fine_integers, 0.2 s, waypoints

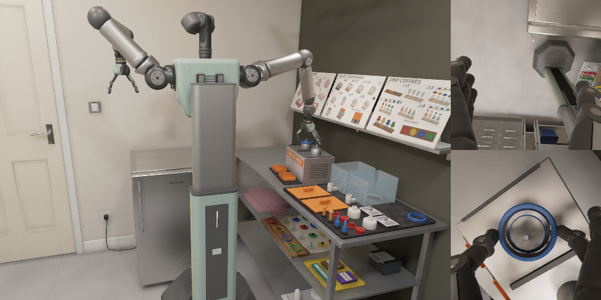R 307 -752 222, 30 -18 -94, -60 -80 -4, 72, tips 0 -44 145, 23 81 144, 0 46 147, -23 89 140. L 392 399 564, 0 0 -100, 0 -100 0, 126, tips 0 76 145, 23 -74 147, 0 -74 147, -23 -74 147. Base. Camera -1503 357 728, 92 -28 -27, -28 -96 1
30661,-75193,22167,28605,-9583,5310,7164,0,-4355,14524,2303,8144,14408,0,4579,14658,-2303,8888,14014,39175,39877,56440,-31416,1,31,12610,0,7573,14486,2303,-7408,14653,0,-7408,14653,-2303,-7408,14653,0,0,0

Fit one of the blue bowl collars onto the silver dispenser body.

30574,-75194,21629,28598,-9577,5311,5692,0,-3175,14414,2303,8136,14414,0,2893,14557,-2303,8966,13971,39163,39868,56444,-31416,0,13,12610,0,7574,14486,2303,-7410,14652,0,-7410,14652,-2303,-7410,14652,10,9,1
